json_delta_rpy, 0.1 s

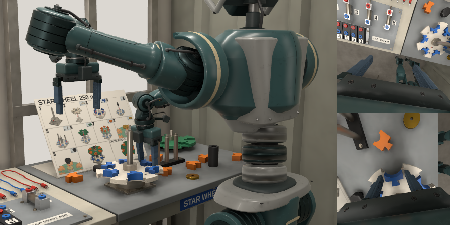R 465 -33 76, 1 -11 -99, -100 -2 0, 59. L 378 300 311, 0 0 -100, 1 -100 0, 110. Base. Camera -675 995 527, 70 -69 -18, -70 -71 1

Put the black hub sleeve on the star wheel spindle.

{"right": {"position": {"x": 0.3, "y": -0.3, "z": 7.4}}}
